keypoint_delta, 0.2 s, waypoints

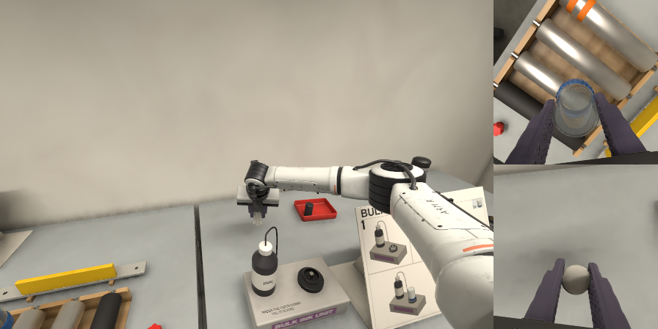R 40 508 624, 4 88 48, 100 0 -7, 30. L -445 385 206, 0 100 0, -87 0 50, 52. Base. Camera 593, 0 44 90, 100 0 0

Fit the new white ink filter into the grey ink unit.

R490483475510500499490500501 L500500500508499495491499505
